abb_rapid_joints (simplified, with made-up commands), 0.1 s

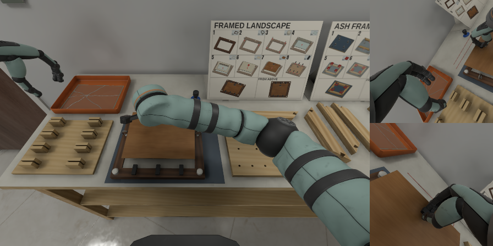R joints 78 14 -59 94 67 -123 121, 517 82 924, 10 0 -100, 100 0 10, 6, tips 13 30 103, 16 49 105, 4 49 104. L joints 111 106 -85 121 118 -71 44, 461 321 1102, 0 0 -100, -95 30 -1, 44, tips 12 -11 104, 18 -68 105, 3 -68 105. Torso joints 213. Base. Head 0 41. Camera 161 2 1330, 63 0 -77, 0 -100 0
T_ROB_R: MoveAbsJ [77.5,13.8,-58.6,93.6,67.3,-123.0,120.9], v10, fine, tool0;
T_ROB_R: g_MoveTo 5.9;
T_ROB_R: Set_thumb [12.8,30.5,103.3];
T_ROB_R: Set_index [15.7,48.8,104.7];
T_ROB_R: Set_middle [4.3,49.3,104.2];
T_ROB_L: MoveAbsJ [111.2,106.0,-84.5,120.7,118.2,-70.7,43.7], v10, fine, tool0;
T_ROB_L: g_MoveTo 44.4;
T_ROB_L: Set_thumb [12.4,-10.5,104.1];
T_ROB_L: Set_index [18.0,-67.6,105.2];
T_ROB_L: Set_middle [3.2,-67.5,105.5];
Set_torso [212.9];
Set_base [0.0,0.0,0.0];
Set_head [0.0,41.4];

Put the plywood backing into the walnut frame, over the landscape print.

T_ROB_R: MoveAbsJ [77.0,14.4,-60.5,94.3,64.3,-118.9,116.0], v80, fine, tool0;
T_ROB_R: g_MoveTo 0.0;
T_ROB_R: Set_thumb [16.1,57.5,89.4];
T_ROB_R: Set_index [16.9,28.8,94.8];
T_ROB_R: Set_middle [3.9,41.2,100.4];
T_ROB_L: g_MoveTo 44.1;
T_ROB_L: Set_index [17.9,-67.3,104.9];
T_ROB_L: Set_middle [3.2,-67.4,105.1];
Set_base [0.0,-0.1,0.0];
